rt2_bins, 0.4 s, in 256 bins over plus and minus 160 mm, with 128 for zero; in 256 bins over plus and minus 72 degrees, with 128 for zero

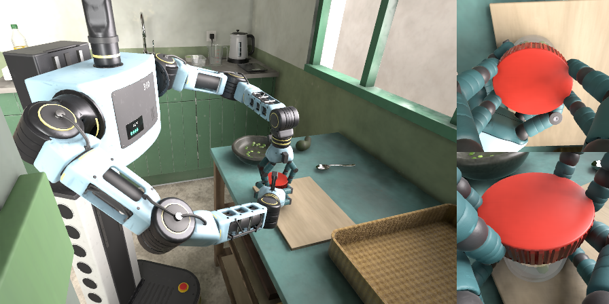R 481 187 42, 4 94 -33, 100 -4 0, 59, tips 18 -36 130, 19 40 131, -19 42 130, -19 -37 130. L 483 187 87, 0 2 -100, 88 47 1, 60, tips 19 38 130, 19 -38 131, -19 -39 131, -19 39 131. Base. Camera 493 -607 633, -19 85 -50, 97 23 2

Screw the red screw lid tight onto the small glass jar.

0 128 128 128 128 128 128 169 128 107 133 127 163 144 127 165 143 127 95 143 128 128 128 128 128 128 153 128 128 128 128 128 128 128 128 128 128 128 128 128 128 128
